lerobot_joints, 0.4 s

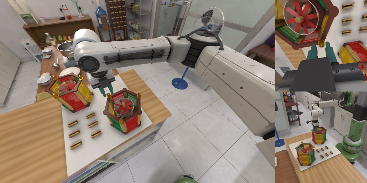R joints 31 84 -88 111 85 -94 -101, 824 150 1050, 0 0 -100, -2 100 0, 26. Torso joints 488. Base. Camera 508 158 1403, 54 -31 -78, -49 -87 0
{"j1.pos": 30.7, "j2.pos": 84.3, "j3.pos": -87.8, "j4.pos": 111.2, "j5.pos": 85.3, "j6.pos": -94.0, "j7.pos": -100.9, "grip.pos": 28, "t1.pos": 488.4, "forward.pos": 0.0, "left.pos": 0.0, "turn_left.pos": 0.0}

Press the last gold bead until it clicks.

{"j1.pos": 30.9, "j2.pos": 82.8, "j3.pos": -89.4, "j4.pos": 111.2, "j5.pos": 83.2, "j6.pos": -93.1, "j7.pos": -101.0, "grip.pos": 28, "t1.pos": 488.5, "forward.pos": 0.1, "left.pos": 0.0, "turn_left.pos": 0.0}
